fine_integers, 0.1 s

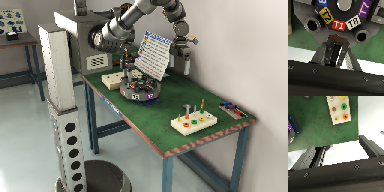R 384 -425 352, 0 0 -100, 0 -100 0, 110. L 330 19 150, 0 0 -100, -3 -100 0, 45. Base. Camera -513 -1501 889, 48 75 -45, 84 -54 0
38378,-42458,35232,-31414,-1,5,11000,32952,1918,14955,31366,-539,51,4507,0,0,0

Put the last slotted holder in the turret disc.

38374,-42447,35241,-31416,3,-3,11000,32974,1948,14990,31366,-549,37,3502,0,0,3
